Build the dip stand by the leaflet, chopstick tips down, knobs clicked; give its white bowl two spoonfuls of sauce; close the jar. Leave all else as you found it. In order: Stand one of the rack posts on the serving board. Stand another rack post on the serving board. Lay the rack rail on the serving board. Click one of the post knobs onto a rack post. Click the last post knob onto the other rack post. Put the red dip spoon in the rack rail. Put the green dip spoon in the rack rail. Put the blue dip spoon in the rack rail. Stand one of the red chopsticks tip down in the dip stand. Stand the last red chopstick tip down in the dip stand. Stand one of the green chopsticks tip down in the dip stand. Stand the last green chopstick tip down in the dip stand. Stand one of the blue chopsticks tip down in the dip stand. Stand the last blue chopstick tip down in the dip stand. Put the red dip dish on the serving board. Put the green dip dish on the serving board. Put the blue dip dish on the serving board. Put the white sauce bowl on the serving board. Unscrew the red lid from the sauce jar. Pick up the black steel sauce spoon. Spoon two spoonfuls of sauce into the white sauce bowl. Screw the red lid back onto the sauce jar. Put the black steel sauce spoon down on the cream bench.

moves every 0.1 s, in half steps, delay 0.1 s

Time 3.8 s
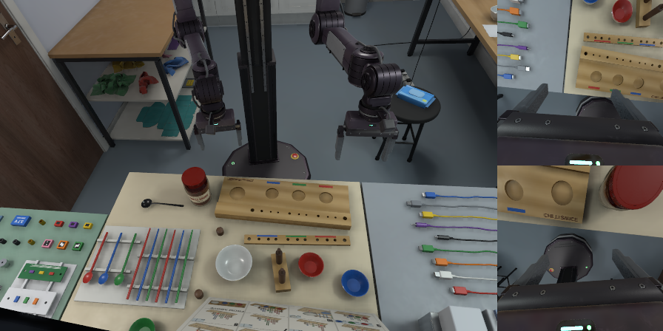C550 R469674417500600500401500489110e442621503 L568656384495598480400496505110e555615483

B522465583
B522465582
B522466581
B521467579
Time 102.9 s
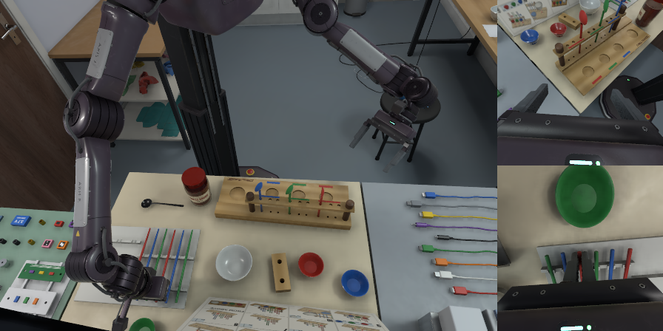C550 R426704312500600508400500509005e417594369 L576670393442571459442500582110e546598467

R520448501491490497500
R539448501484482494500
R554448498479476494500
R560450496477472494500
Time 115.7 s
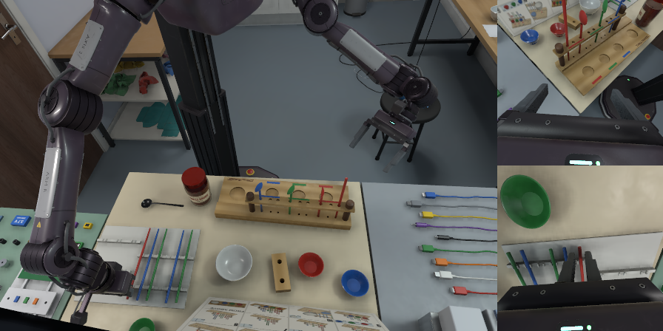C550 R406700314501600507400500509016e408588371 L576670393442571459442500582110e546598467

R499518506
R501508504
R501500504
hold
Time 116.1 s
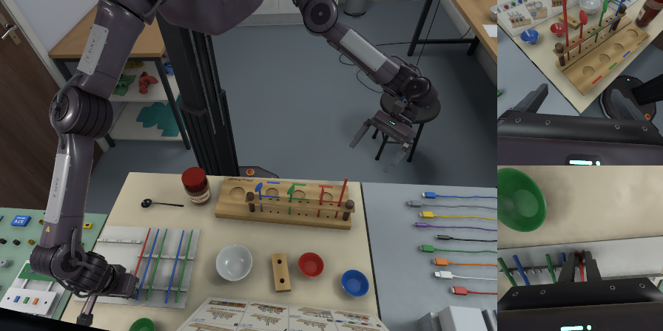C550 R406704314501600507400500509016e413591369 L576670393442571459442500582110e546598467

R501496504500500500484
hold
hold
hold
hold
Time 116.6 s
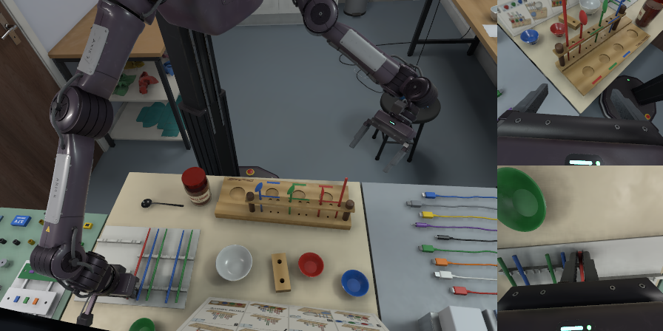C550 R406704314501600507400500509006e413591369 L576670393442571459442500582110e546598467

hold
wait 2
R498480504
R501462504497500499500
R503454505490500499500e441484541
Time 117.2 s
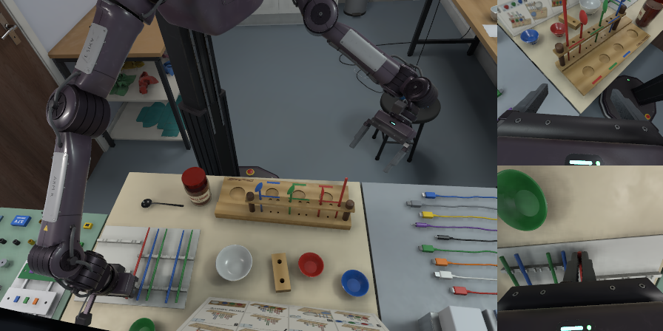C550 R406702314500600507400500509005e411590370 L576670393442571459442500582110e546598467

R504452507483500499500e433488559
R504448507475500502500e432484571
R508446504468500502500
R509444503462500501500
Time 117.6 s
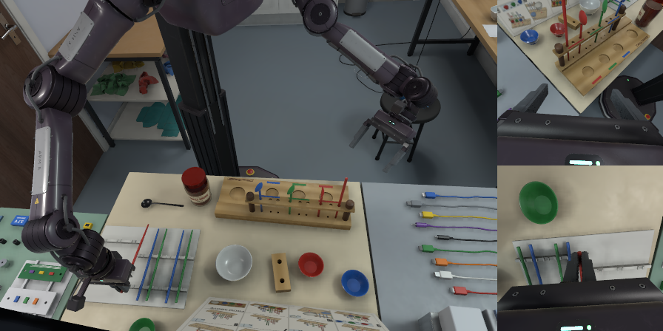C550 R407691314499600492400500509005e396586382 L575670393442571459442500582110e546599467

R512442504461500502500
R512442504461498502500e471502598
R509442503461498502500e491520606
R508440504461500502500e506528607
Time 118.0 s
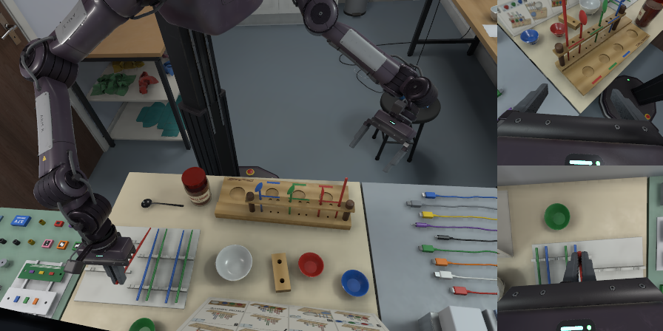C550 R409678315498593464400501508005e386583403 L576670393442571459442500582110e546598467

R511440505461500502500e516528604
R511440505461500502500e528530599
R511440505461500502500e539530594
R511440505461498502500e550532589
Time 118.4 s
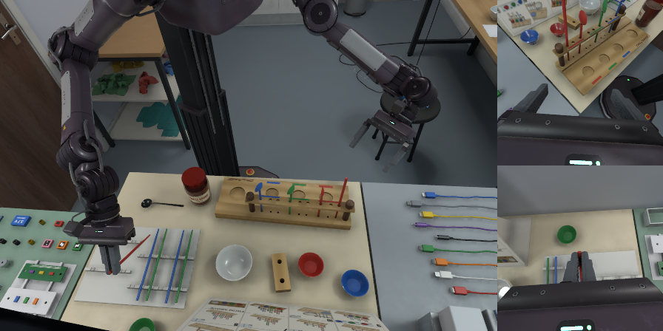C550 R411665315496579439400501508005e388588426 L575670393442571459442500582110e546599467

R512440507462498504500e558534584
R512440507462500504500e567534576
R512440507461500502500e559524564
R511438509461500502500
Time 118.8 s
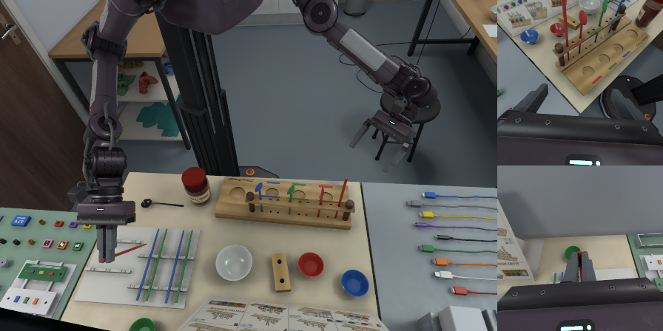C550 R413651316495559419400501507005e400594445 L575670393442571459442500582110e546598467

R511438509461500502500
R511438509461498502500
R511438509462498504500e526500528
R512438511462500504500e516496521
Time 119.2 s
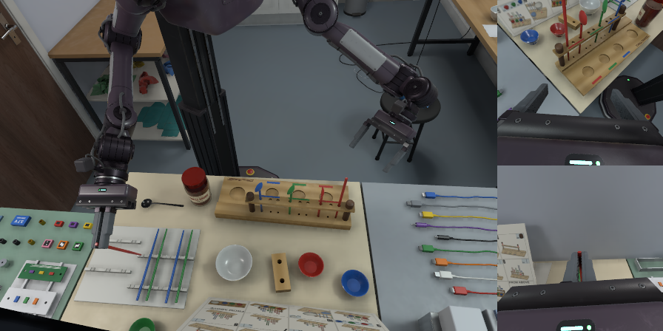C550 R415637318495533406400500506005e408595456 L575670393442571459442500582110e546599467

R511436512461500502500e503490512
R512436514461500502500e497492507
R512436514461498502500e492494498
R510436515462498504500e495500496
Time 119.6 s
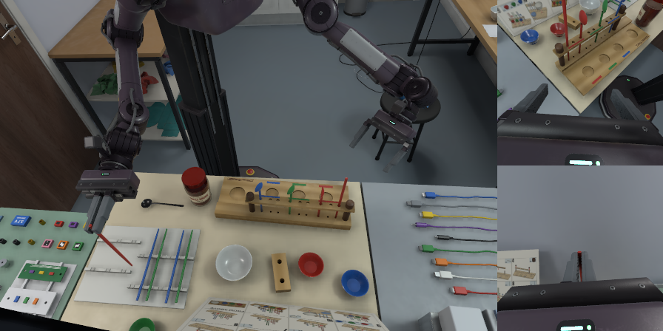C550 R418623320494505400400500506005e409592459 L576670393442571459442500582110e546598467

R510434515462500504500e508508497
R510434515461500502500e515516497
R510434515461500502500e504514488
R511436517463498503500e495512482
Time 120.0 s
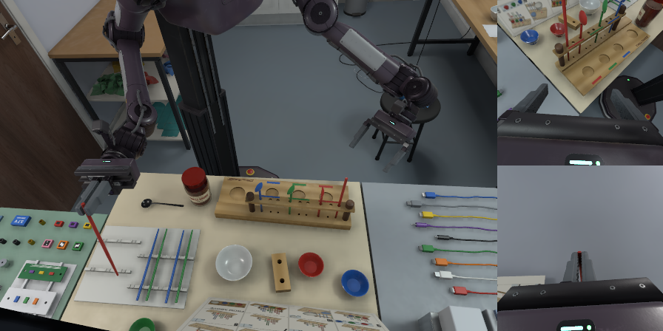C550 R420609323495476403400499505005e410593459 L575670393442571459442500582110e546598467

R511436517463498503500e503516483
R512436518461500502500e516524485
R519434521461500502500
R531432525461500502500
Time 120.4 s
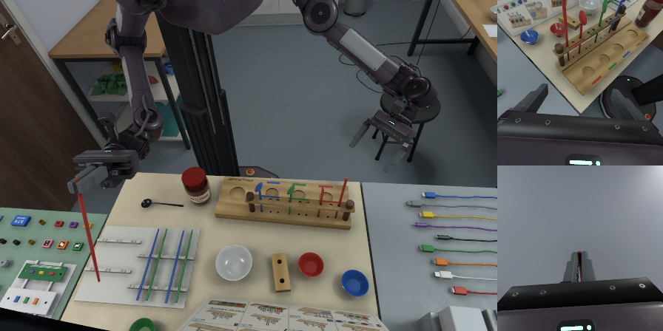C550 R423595326497449414400498505005e411596456 L575670393442571459442500582110e546598467

R542432530462500504500
R557436532463498503500
R575440534468498502500
R587450533475500502500
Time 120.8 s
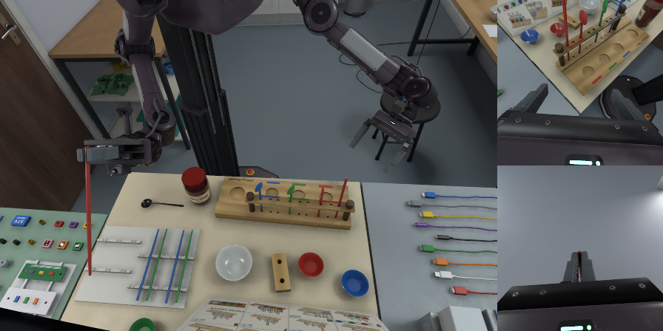C550 R432582331498430429400498505005e415602453 L576670393442571459442500582110e546598467

R597460534482500502500
R601470534488498501500
R602478531493498500500
R605486529498500501500
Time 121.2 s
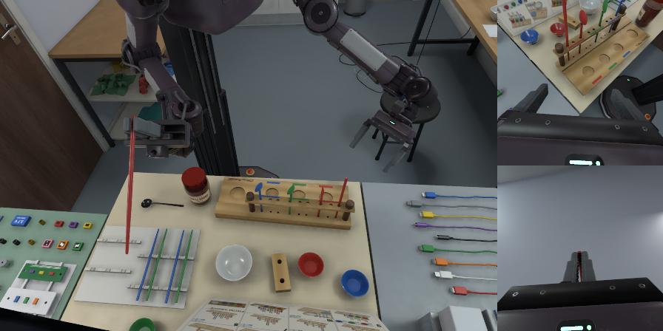C550 R456573339499420440400498505005e419606449 L576670393442571459442500582110e546598467

R606492526503500501500
R606496526506498501500
R606502526508498502500
R605506524511496502500
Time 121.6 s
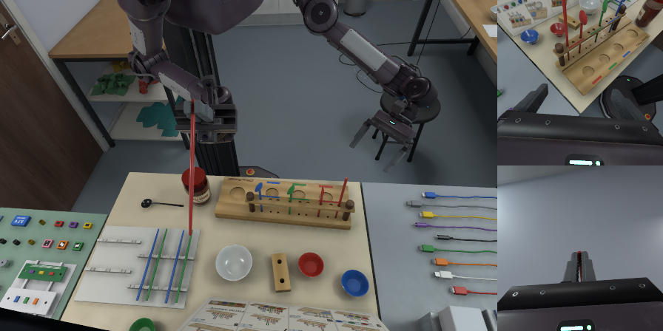C550 R479572344499422438400498505005e424610445 L576670393442571459442500582110e546598467

R605510524511494502500
R605516524514492503500
R606522523518490505500e543518481
R605528524519486507500e531518470
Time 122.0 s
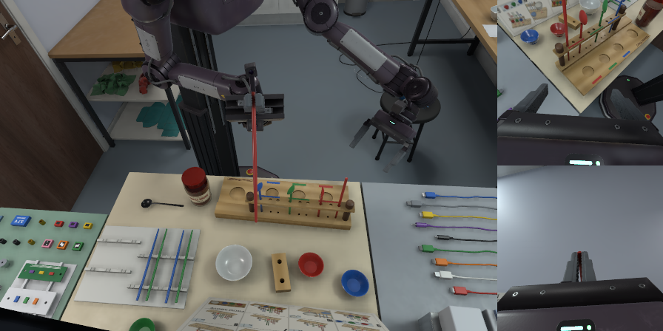C550 R503575349503428430400496500005e433614442 L576670393442571459442500582110e546598467

R599538523523480509500e526512478
R588546521525478509500e518506488
R574550521527476508500e508504494
R560552518528474510500
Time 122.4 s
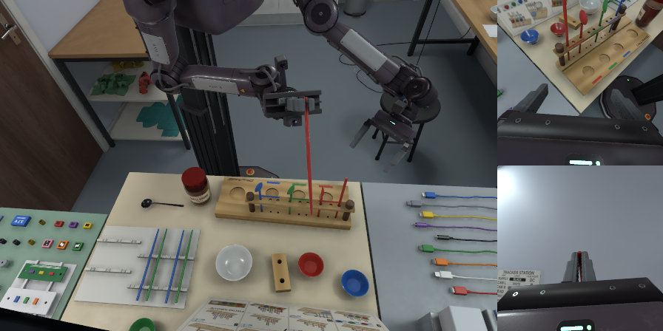C550 R524584353518442420402491485005e438617438 L576670393442571459442500582110e546598467

R549552516527474511500
R538554513525474509500
R530556513525474509500
R525554512524472511500
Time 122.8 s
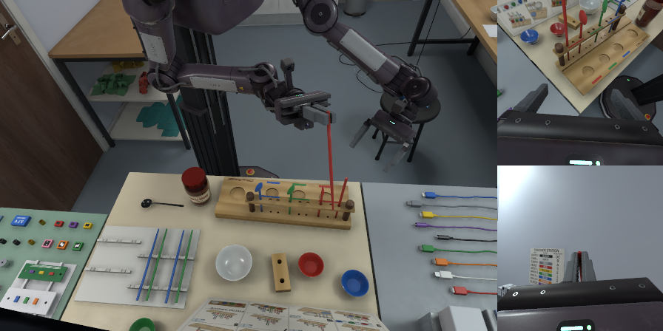C550 R535596356538461416407489464005e436616439 L576670393442571459442500582110e546599467

R522554512524472511500
R522556512527474511500
R523556513527474511500
R524554515524474511500
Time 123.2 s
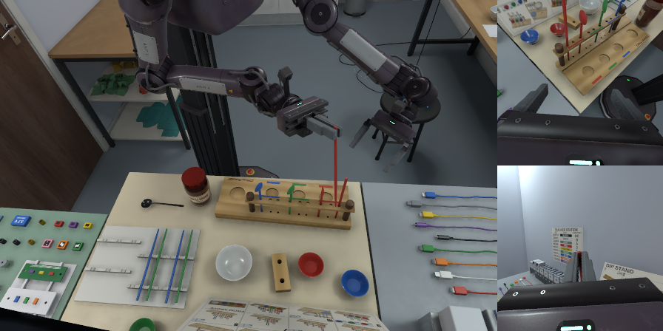C550 R540607359555479419416490446005e429615437 L576670393442571459442500582110e546599467

R523554516524474511500
R522554514524474511500
R522552514524474511500
R516550513520478508500
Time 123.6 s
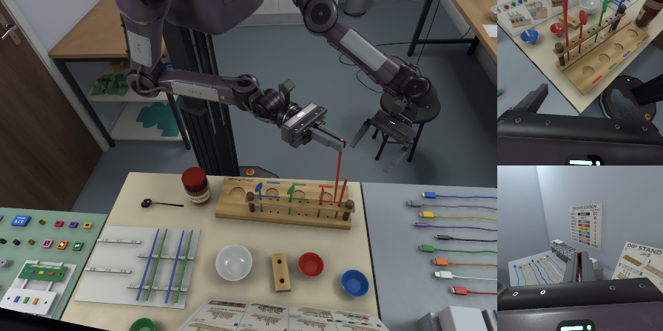C550 R546621362572500431431497428005e424614433 L576670393442571459442500582110e546599467

R508548509512488504500
R502538506
R499522503
R499512503
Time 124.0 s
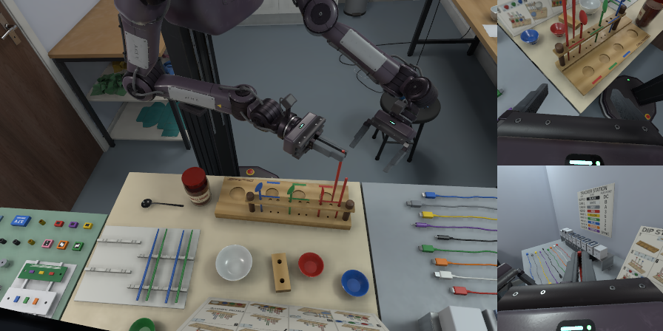C550 R548631363577507437437501422005e422614430 L576670393442571459442500582110e546599467

hold
hold
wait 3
R496500501
hold
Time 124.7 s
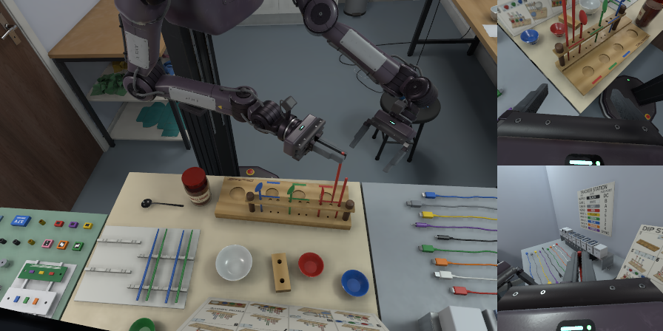C550 R548632363577507437437501422005e422615430 L576670393442571459442500582110e546599467

hold
hold
R503500498501498502500
R507502496502498503500
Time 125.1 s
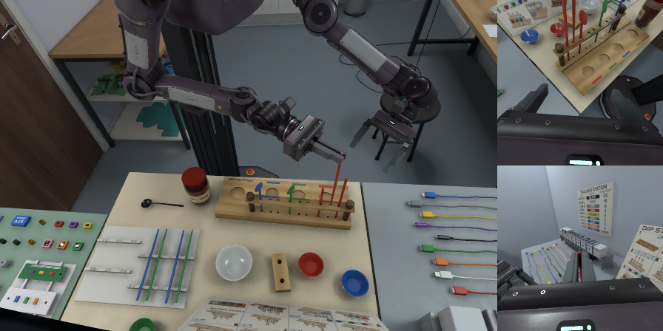C550 R547632363578507437437501422005e422614430 L576670393442571459442500582110e546599467

R503508498
R499514503
R498518504
R499524503
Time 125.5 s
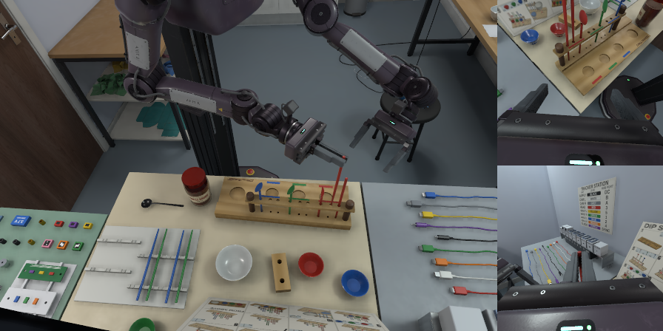C550 R548634362578509438438500422005e423615429 L576670393442571459442500582110e546599467

R498534501
R498542501
R498542501
R497538502
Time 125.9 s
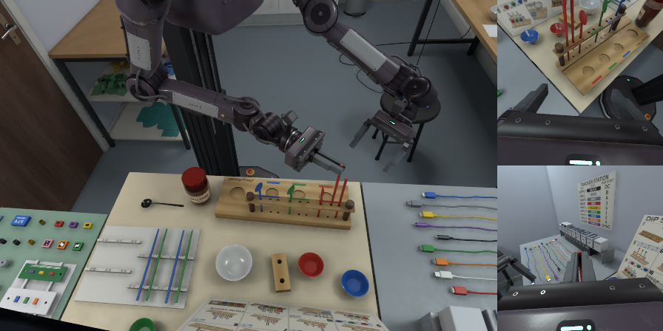C550 R548643362578509438438500422005e424615428 L576670393442571459442500582110e546599467

R498530504
R499522503
R499510503
hold
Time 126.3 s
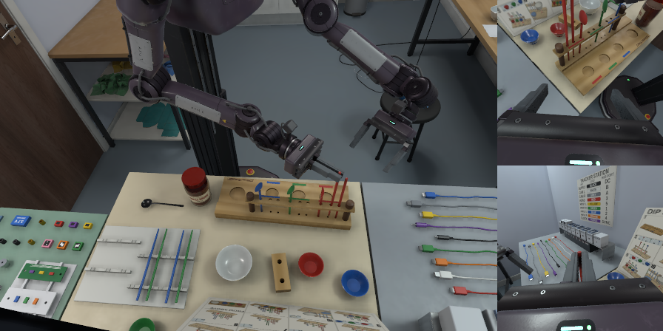C550 R548649362578509438438500422005e426616428 L576670393442571459442500582110e546599467

hold
hold
R497502502
R497508502
R498512501
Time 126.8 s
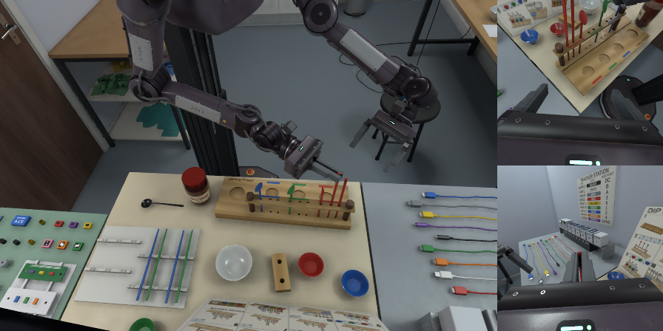C550 R548650363578509438438500422005e426616428 L576670393442571459442500582110e546599467

R499512503
R499514503
R498514501
R498512501
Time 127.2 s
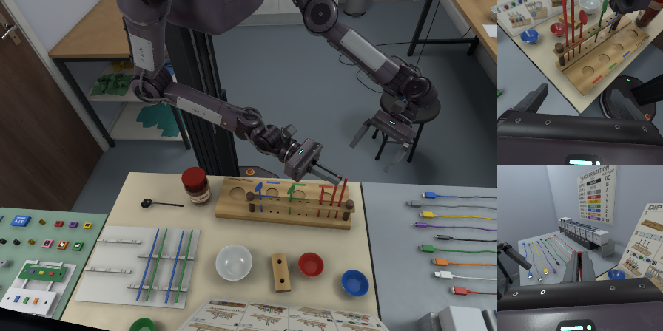C550 R548653363578509438438500422005e427616428 L576670393442571459442500582110e546599467

hold
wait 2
R499500503498500501510
R498500501498500501508
hold
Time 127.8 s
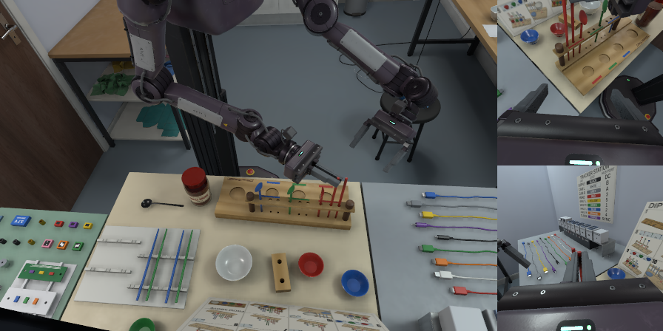C550 R548654363578509438438500422005e428617428 L576670393442571459442500582110e546599467

hold
hold
hold
R498498504
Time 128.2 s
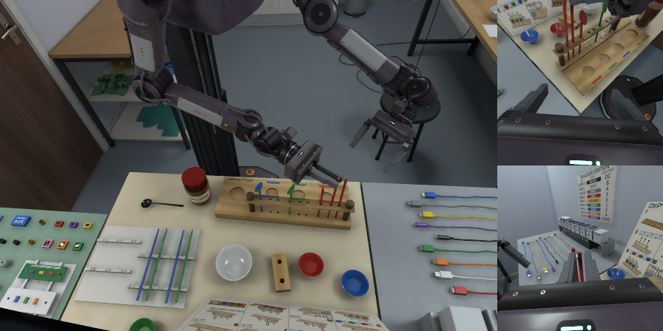C550 R548654362578509438438500422014e427617428 L576670393442571459442500582110e546599467

hold
hold
hold
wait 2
R483496514
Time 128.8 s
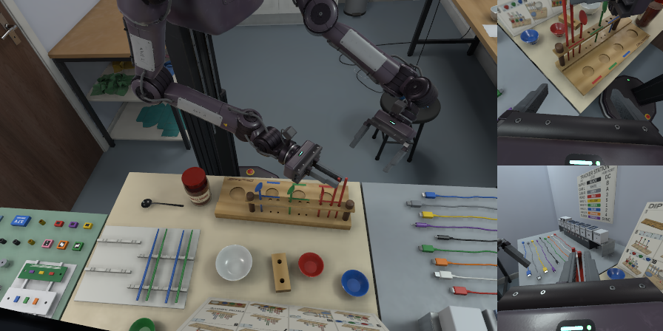C550 R548654363578509438438500422013e427617428 L576670393442571459442500582110e546599467

R465494523503502501500
R446496512509506503500
R435498493517510508503
R429498473524512511500
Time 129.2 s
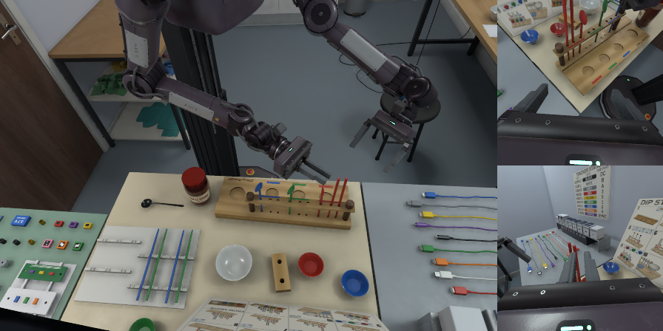C550 R539654365576514436435502424013e422614431 L576670393442571459442500582110e546599467

R426500458529516512500
R424502454530516513500
R424504454530516513500
R425506456529518512500
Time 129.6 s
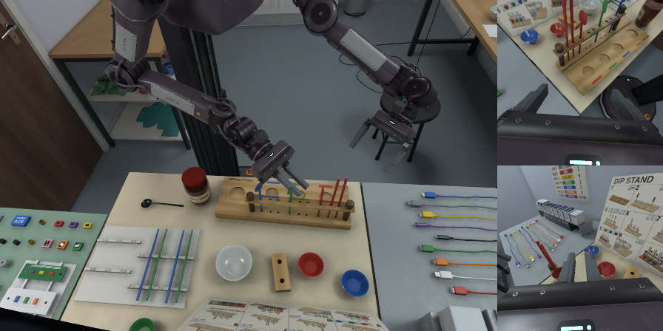C550 R523654356566535434427512433016e412609434 L576670393442571459442500582110e546599467

R424508457529518512500
R424510457530516513500
R424514457530516513500
R425518459530516513500
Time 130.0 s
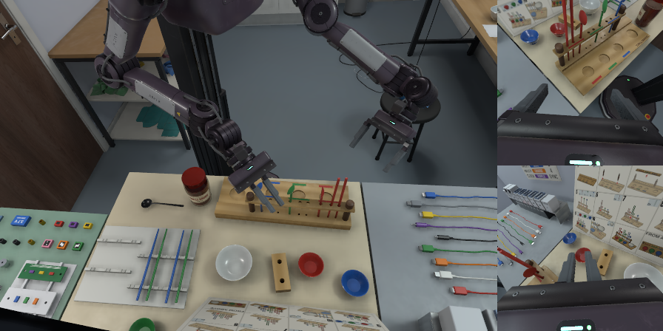C550 R507656346553556437417518447016e406605433 L576670393442571459442500582110e546599467

R423520460532516512500
R423522460532516512500
R424522462530516513500
R424522462530516513500
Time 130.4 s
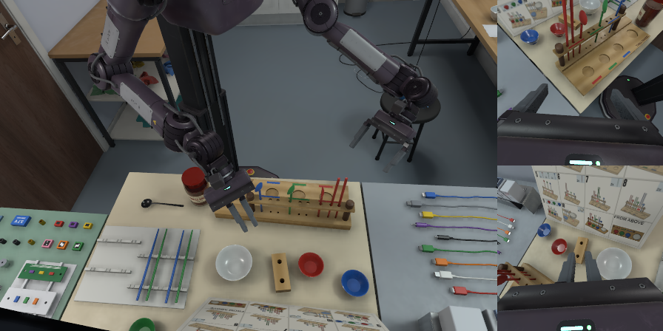C550 R490662336539575447410521462016e404604428 L575670393442571459442500582110e546599467

R424524462532518515500
R425528463532518515500
R425530463532516512500
R425532463532516512500
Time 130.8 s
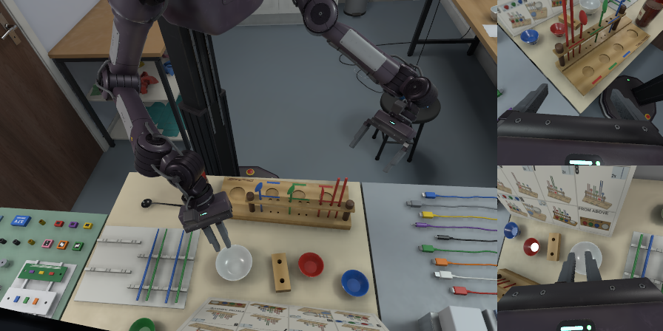C550 R473668327524589462404518479016e409609421 L576670393442571459442500582110e546599467

R425536466533516514500e536512414
R425538466533514514500
R425540463530514513500
R426542465530516513500
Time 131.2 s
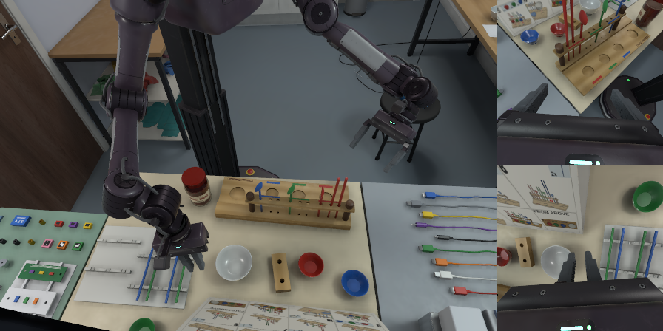C550 R456676319512598482401511495016e417612404 L576670393442571459442500582110e546598467

R427542467530516513500
R438542472527514511500
R449544481521512510500
R470540494512506507500
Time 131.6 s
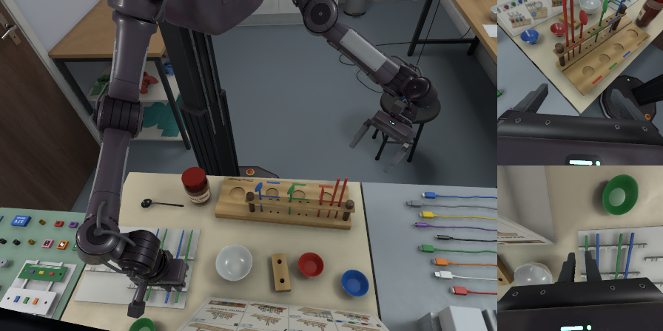C550 R443685312503600501400503506016e421607384 L576670393442571459442500582110e546598467

R487532502
R496518505499500503500
hold
hold
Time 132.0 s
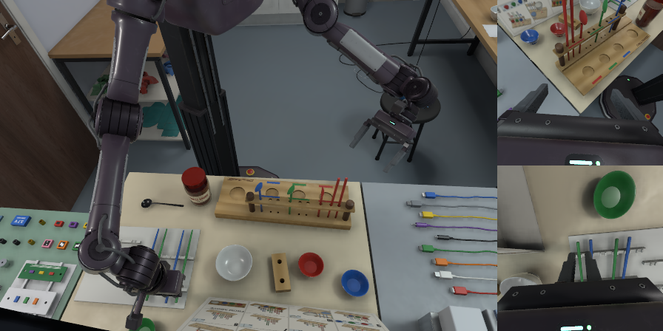C550 R439692310500600507400499509016e423605379 L576670393442571459442500582110e546598467

hold
hold
hold
R502496503
R503496505
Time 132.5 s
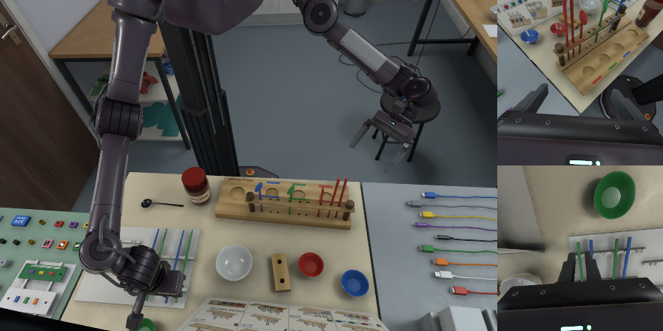C550 R439692310500600506400499509016e423605379 L576670393442571459442500582110e546598467

hold
hold
hold
R498514504
R498532504
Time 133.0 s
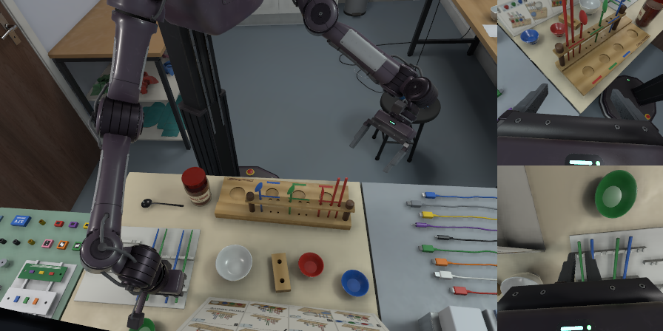C550 R439692311500600506400499509016e423605379 L576670393442571459442500582110e546598467

R501540504501500497500
R501540504
R499532506
R499520506
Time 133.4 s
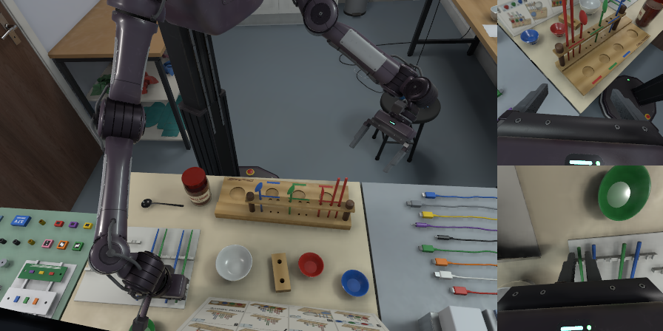C550 R439701311501600507400500509016e424605378 L576670393442571459442500582110e546598467

R501508504
R501500504
hold
R499498503500500500484
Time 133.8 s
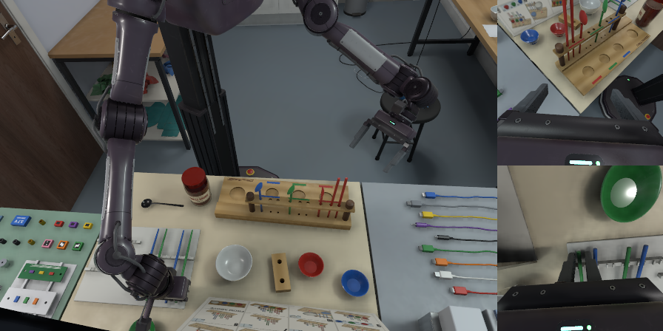C550 R439704311501600507400500509016e425605378 L576670393442571459442500582110e546598467

hold
R499496503
hold
hold
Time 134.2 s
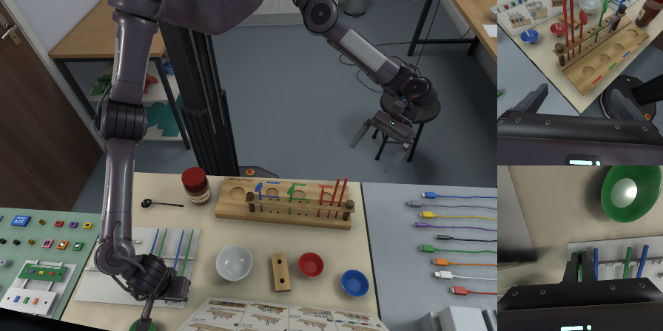C550 R439704311501600507400500509005e425605378 L576670393442571459442500582110e546598467

hold
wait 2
R499478503
R502456503498498501500
R517446501488492501500
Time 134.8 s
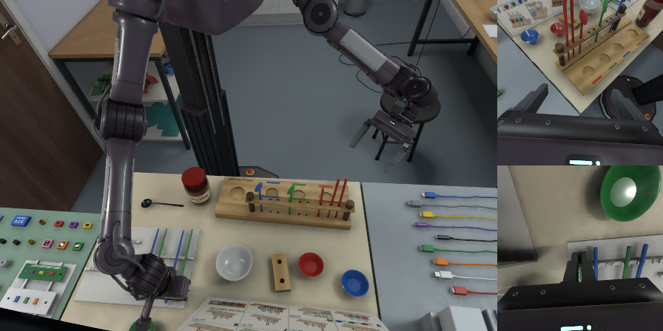C550 R439702311501600507400500509005e425605378 L576670393442571459442500582110e546598467

R531444499480484499500
R539444498473480499500
R544446495470478498500
R547448498470476498500
